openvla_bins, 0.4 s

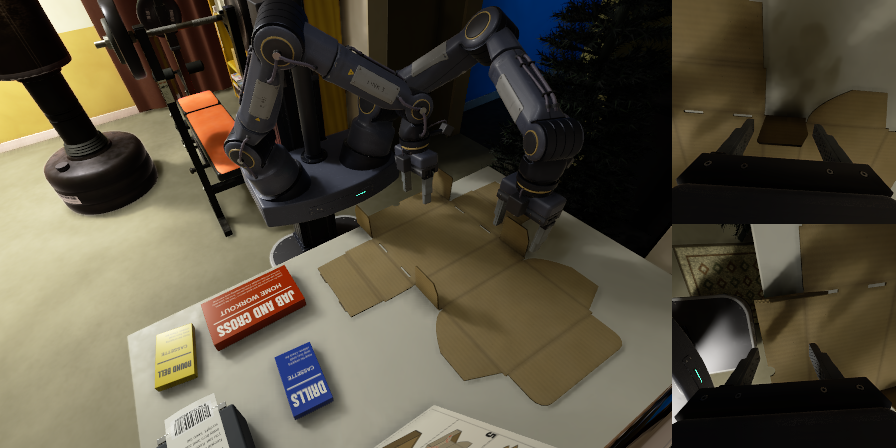R 207 -81 888, 17 81 57, 43 46 -78, 70. L 387 18 743, 9 72 69, 48 58 -66, 84. Base. Camera 611, -9 -72 -69

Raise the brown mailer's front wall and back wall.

128 130 132 126 124 125 163 128 128 128 128 127 128 195 128 128 128
